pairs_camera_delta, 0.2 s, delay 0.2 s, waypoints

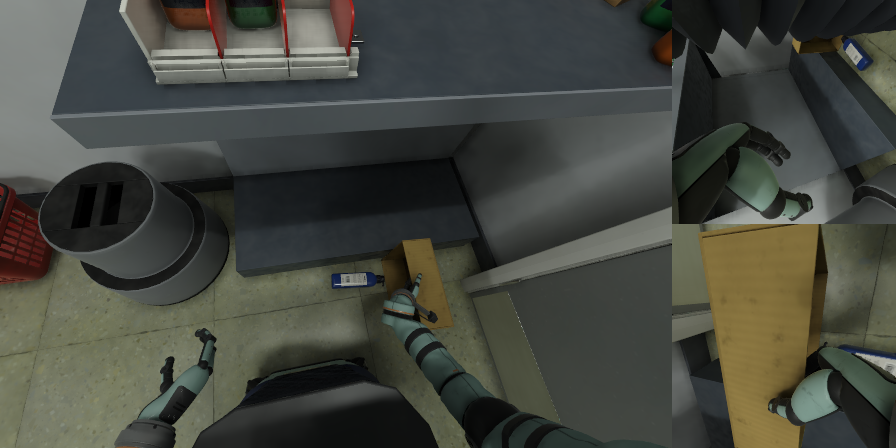R 260 169 815, 60 -65 46, -12 49 86, 0, tips 11 33 104, 15 44 105, 1 43 105. L -254 215 440, -52 -33 79, -78 57 -28, 45, tips 13 -10 104, 17 -68 106, 3 -69 105. Base. Head -11 38. Camera 1037, 10 -38 -92

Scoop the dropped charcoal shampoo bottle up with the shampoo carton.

R: position x=-12 y=+2 z=-2 rotation rx=-0.1 ry=-0.2 rz=+0.2 thumb thumb_x=+5 thumb_y=+23 thumb_z=-11 index index_x=+2 index_y=-14 index_z=-7 middle middle_x=+3 middle_y=-7 middle_z=-3 | L: position x=+0 y=+0 z=+0 rotation rx=-0.2 ry=-0.4 rz=+0.2 grip=-1 thumb thumb_x=+0 thumb_y=+0 thumb_z=+0 index index_x=+0 index_y=+0 index_z=+0 middle middle_x=+0 middle_y=+0 middle_z=+0 | base forward=+0 left=+0 turn_left=+0.0
